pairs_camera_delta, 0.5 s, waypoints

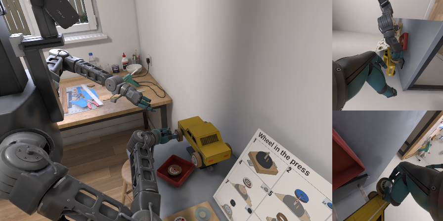R 52 110 982, 95 -15 29, -29 1 96, 5, tips 18 33 106, 18 61 108, 6 45 63, -10 43 56. L -76 -12 1079, 81 44 39, -31 -25 92, 49, tips 15 -3 125, 15 -90 126, 6 -44 74, -10 -41 66. Camera 692, -5 -85 -52

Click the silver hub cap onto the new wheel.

R: position x=+0 y=+0 z=+0 grip=+11 thumb thumb_x=+0 thumb_y=-7 thumb_z=+0 index index_x=+0 index_y=+7 index_z=-1 middle middle_x=+0 middle_y=+0 middle_z=+6 ring ring_x=+0 ring_y=-1 ring_z=+5 | L: position x=+0 y=+0 z=+0 grip=-1 thumb thumb_x=+0 thumb_y=+1 thumb_z=+0 index index_x=+0 index_y=+0 index_z=+0 ring ring_x=+0 ring_y=+0 ring_z=+0
